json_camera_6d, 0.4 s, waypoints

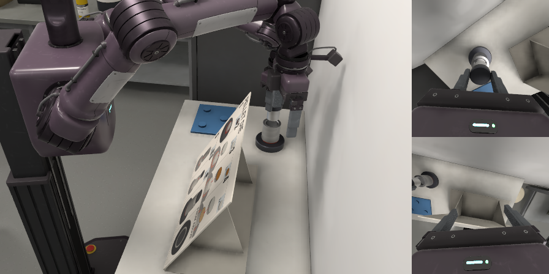R 176 -47 902, -1 80 60, 11 60 -79, 110. L 215 -103 1245, 0 80 60, -72 41 -55, 47. Base. Camera 830, 0 -80 -60
{"right": {"position": [0.176, -0.047, 0.902], "rotation": [0.993, -0.065, 0.095, 0.115, 0.601, -0.791], "gripper": 0.110}, "left": {"position": [0.215, -0.103, 1.245], "rotation": [0.690, 0.440, -0.575, -0.724, 0.414, -0.552], "gripper": 0.047}, "base": [0.000, 0.000, 0.000]}

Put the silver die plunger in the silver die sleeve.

{"right": {"position": [0.175, -0.048, 0.902], "rotation": [0.993, -0.065, 0.095, 0.115, 0.601, -0.791], "gripper": 0.110}, "left": {"position": [0.217, -0.099, 1.248], "rotation": [0.691, 0.437, -0.575, -0.723, 0.419, -0.550], "gripper": 0.036}, "base": [0.000, 0.000, 0.000]}
